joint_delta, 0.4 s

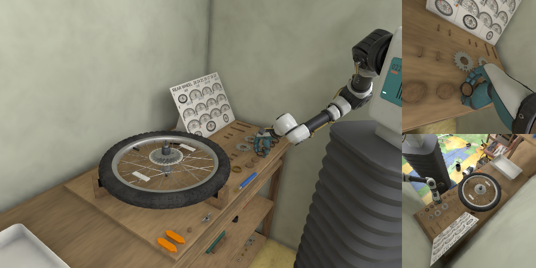R joints -41 38 109 -10 -69 105, 187 -486 808, 0 -1 -100, 26 -97 1, 37, tips 15 21 124, 24 73 125, 6 73 125, -10 40 65, -21 39 59. Torso joints 444. Base. Camera 686 602 1477, -17 -88 -45, -99 17 4

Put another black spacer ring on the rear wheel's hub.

R478539537522480522483t501518496i499490498m500490497r500500496l501501495 B500500500
